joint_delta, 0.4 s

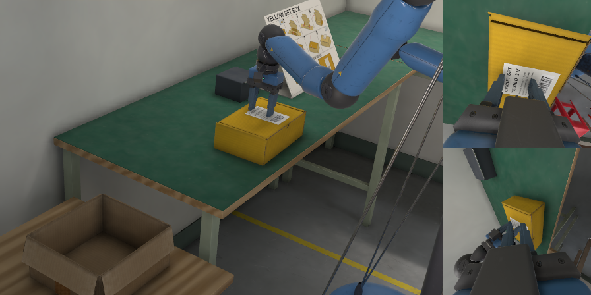R joints -3 -36 138 14 -54 84, 378 -156 177, 73 23 -64, -66 1 -75, 15. L joints -29 23 80 -1 -101 -62, 521 -20 97, 3 0 -100, -100 0 -3, 52. Torso joints 741. Base. Camera -252 1582 870, 43 -78 -46, -85 -52 8

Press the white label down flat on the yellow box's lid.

R499503498497496500500 L500497503501501500500 B500500500
